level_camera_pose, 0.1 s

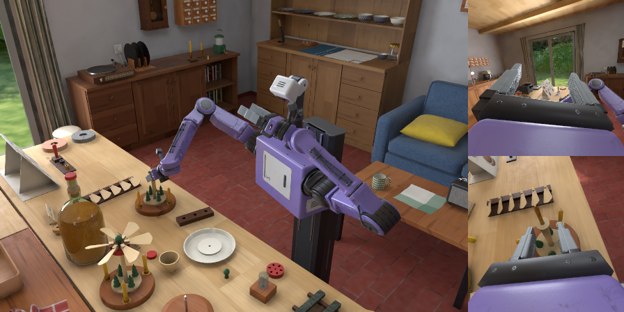R -389 951 1594, -53 61 59, 74 0 67, 44. L 43 484 1245, -81 -34 47, 40 27 88, 94. Base. Camera 1852, 0 47 88, 100 1 0
R403738648447561559574500567044 L511621561419466547540527588094 B500500500

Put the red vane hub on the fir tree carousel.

R406734644446561558574500568044
